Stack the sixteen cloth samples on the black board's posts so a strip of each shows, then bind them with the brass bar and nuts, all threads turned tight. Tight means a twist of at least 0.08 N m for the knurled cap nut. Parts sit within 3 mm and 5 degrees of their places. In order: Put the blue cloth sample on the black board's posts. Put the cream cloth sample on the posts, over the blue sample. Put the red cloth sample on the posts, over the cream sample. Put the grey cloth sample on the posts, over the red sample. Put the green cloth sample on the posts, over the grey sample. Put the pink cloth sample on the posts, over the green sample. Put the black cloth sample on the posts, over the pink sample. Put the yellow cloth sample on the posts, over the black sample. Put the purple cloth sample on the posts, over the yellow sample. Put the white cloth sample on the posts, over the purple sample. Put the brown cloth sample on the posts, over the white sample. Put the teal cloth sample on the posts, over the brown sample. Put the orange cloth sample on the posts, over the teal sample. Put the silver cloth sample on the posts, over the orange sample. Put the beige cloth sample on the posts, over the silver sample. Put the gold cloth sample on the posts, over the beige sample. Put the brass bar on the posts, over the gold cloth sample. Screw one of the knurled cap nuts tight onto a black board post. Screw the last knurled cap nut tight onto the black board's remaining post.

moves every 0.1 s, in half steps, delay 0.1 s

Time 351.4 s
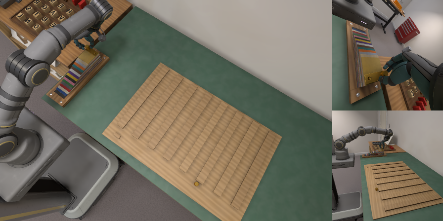C570 R424689393500600500400500493022t513522605i518556605m504557606e407636334

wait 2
R501500498500494500500t500505500i500495500m500494500
R501500498500490500500
R500500500500490500500t499505500i500495500m500494500
Rt499505500i499495500m500494499
Rt499500500i500495500m500499499
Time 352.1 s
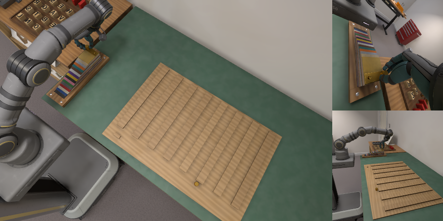C570 R424689393500600500401500488013t513526605i518551605m504551606e407638334

R501498498500506500500i500494500
R500498500500544500500t500505499i500498499m500497499
R500498500500586500500t501510497i499497498m500496499
R500498500500616500500t501511497i499496498m500495499
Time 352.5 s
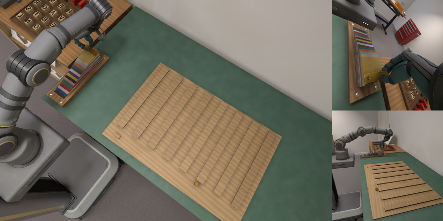C570 R424689393500600500400500501011t513526605i518548606m504551606e406632330

R498498499500626500500t501509497
R498498499500628500500t501509497i499494498m500495498e439408431
R500498500500630500500t500511497
R500498500500630500500t501512497i500493498m500495498
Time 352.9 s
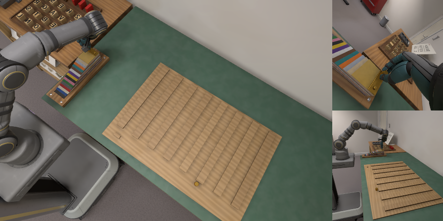C570 R424689393500600500422500562010t513528604i518549605m503550606e400619321

R502498501501628498500
R502498501501624498500
R500500500501618498500i499493497
R502500501500608500500
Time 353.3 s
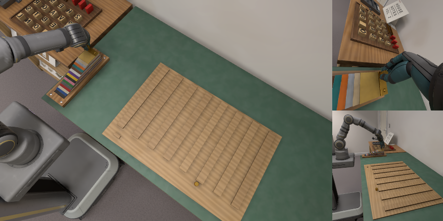C570 R423689393500600499498501600009t513529605i519549606m503550606e385607310

R502500501500596500500
R502500501500588500500
R502502501501590498500
R502500501499596497500
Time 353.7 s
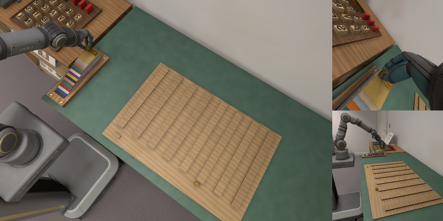C570 R423689394499600500548501588009t513529605i518549606m503551606e378606310

R503498502498604496500t501509497m501493497e404534563
R506498501498614496500
R506498501498622496500
R504496500498628496500
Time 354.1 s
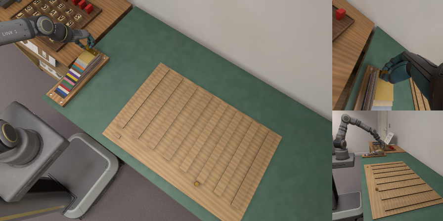C570 R424689394498600501594501535009t513528605i518549605m503550606e360613323

R503498499497630498500
R503498499498630499500
R503498499498628499500
R504498498498628499500
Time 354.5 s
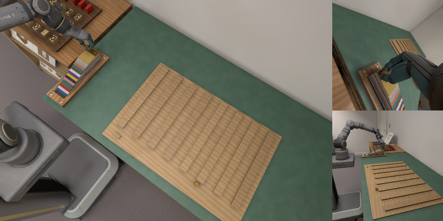C570 R424689394499600501594501467009t513528605i518548605m503550606e356625336

R502500497498614499500
R502500497499576502500
hold
hold
